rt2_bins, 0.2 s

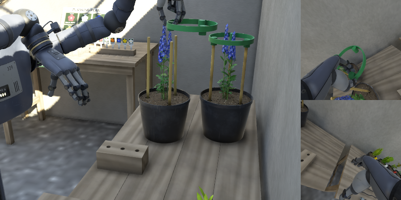R 433 -83 355, 0 0 -100, 100 0 0, 96, tips 15 -12 123, 21 106 124, 4 106 125, -13 107 122, -28 104 102. L 585 322 509, 3 0 -100, -97 -23 -3, 18, tips 15 -29 124, 24 -61 125, 6 -63 125, -10 -42 57, -22 -41 51. Base. Camera 981 -790 686, -36 86 -37, 92 39 0

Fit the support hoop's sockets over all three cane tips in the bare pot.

0 128 128 128 128 128 128 0 128 128 128 128 128 128 128 128 128 128 128 128 128 128 128 101 151 140 128 128 123 246 128 128 128 128 128 128 128 128 128 128 128 128 128 128 128 128 128 128
